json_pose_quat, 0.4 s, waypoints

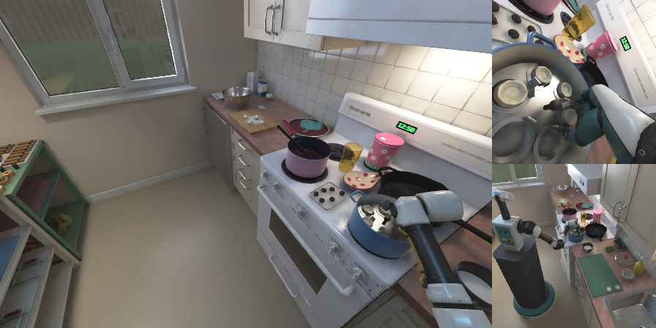R 498 -535 991, -7 -25 -97, 96 -27 0, 29, tips 15 16 124, 15 77 125, 6 44 74, -10 39 65, -21 39 59. Base. Head 2 38. Camera 78 -3 1564, 79 3 -62, 3 -100 0
{"arm": {"position": [0.498, -0.535, 0.991], "rotation": [0.080, 0.789, 0.600, -0.104], "gripper": 0.029, "thumb": [0.015, 0.016, 0.124], "index": [0.015, 0.077, 0.125], "middle": [0.006, 0.044, 0.074], "ring": [-0.010, 0.039, 0.065], "little": [-0.021, 0.039, 0.059]}, "base": [0.000, 0.000, 0.000], "head": [0.034, 0.664]}

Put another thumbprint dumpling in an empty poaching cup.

{"arm": {"position": [0.499, -0.538, 1.029], "rotation": [0.076, 0.787, 0.604, -0.101], "gripper": 0.030, "index": [0.015, 0.078, 0.125], "middle": [0.007, 0.044, 0.074], "ring": [-0.010, 0.040, 0.066], "little": [-0.021, 0.039, 0.060]}, "base": [0.000, 0.000, 0.001]}
